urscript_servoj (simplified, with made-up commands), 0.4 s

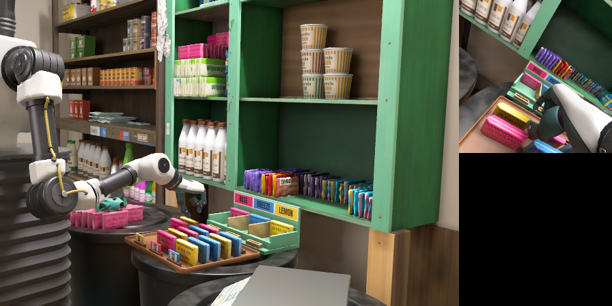R joints -5 18 115 4 -50 25, 472 -314 732, 30 5 -95, 94 -21 28, 14, tips 15 27 124, 15 67 125, 6 43 74, -10 40 66, -21 39 59. Torso joints 263. Base. Camera -635 -1417 1087, 75 65 -11, 66 -75 2
servoj([-0.0871, 0.3220, 1.9995, 0.0686, -0.8748, 0.4443])
rq_move(219)
set_thumb([0.015, 0.027, 0.124])
set_index([0.015, 0.067, 0.125])
set_middle([0.006, 0.043, 0.074])
set_ring([-0.010, 0.040, 0.066])
set_little([-0.021, 0.039, 0.059])
set_torso([0.263])
set_base([0.000, 0.000, 0.0000])

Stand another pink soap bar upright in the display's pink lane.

servoj([-0.1414, 0.1618, 2.0610, -0.0101, -0.9096, 0.3595])
rq_move(218)
set_thumb([0.015, 0.026, 0.124])
set_middle([0.006, 0.044, 0.074])
